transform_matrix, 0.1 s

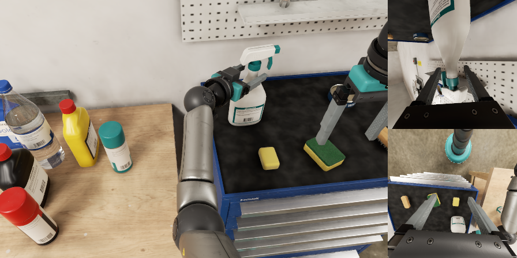R 335 -51 1256, 0 0 -100, 0 100 0, 80. L 653 24 1154, 67 -71 -23, 73 68 0, 58. Camera 50 245 1638, 65 -7 -76, -11 -99 -1
right matrix: -1.000 0.001 -0.001 0.335 0.001 1.000 0.001 -0.051 0.001 0.001 -1.000 1.256; gripper: 0.080
left matrix: -0.157 0.730 0.665 0.653 0.162 0.684 -0.712 0.024 -0.974 -0.004 -0.226 1.154; gripper: 0.058

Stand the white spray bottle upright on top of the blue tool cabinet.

left matrix: -0.157 0.730 0.665 0.649 0.162 0.684 -0.712 0.029 -0.974 -0.004 -0.226 1.154
